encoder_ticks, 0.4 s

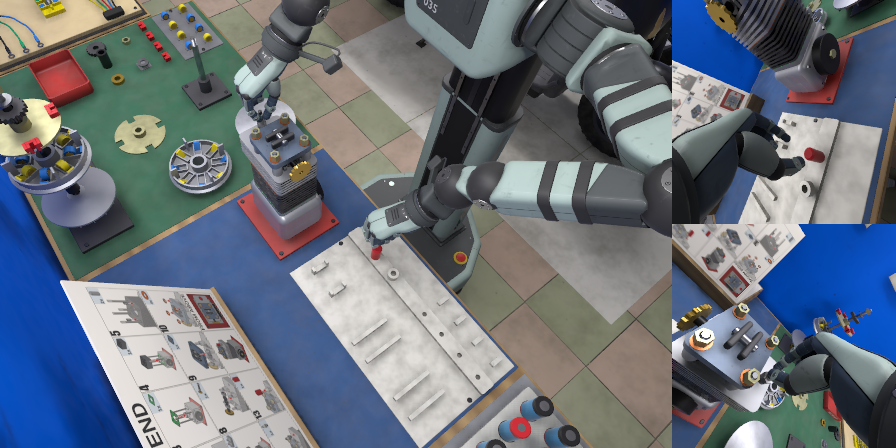R joints 146 2 42 121 43 4 23, 474 -58 251, 0 1 -100, 100 -8 0, 0, tips 17 35 103, 15 46 104, 6 38 53, -8 36 47. L joints 111 61 37 135 21 34 -70, 388 191 91, 0 0 -100, -87 49 0, 16, tips 13 -20 104, 13 -59 106, 5 -37 63, -8 -34 55. Torso joints 825. Base. Camera 723 452 880, -31 -37 -88, -80 59 4
3705,2069,2526,3426,2532,2099,2310,0,17,35,103,15,46,104,6,38,53,-8,36,47,3310,2741,2469,3584,2291,2432,1248,16,13,-20,104,13,-59,106,5,-37,63,-8,-34,55,825,0,0,2048

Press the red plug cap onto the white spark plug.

3705,2069,2523,3425,2535,2093,2305,16,13,19,104,12,61,105,6,38,58,-8,35,51,3310,2744,2468,3583,2289,2431,1245,15,14,-19,104,13,-59,106,5,-36,63,-8,-34,55,825,0,0,2048
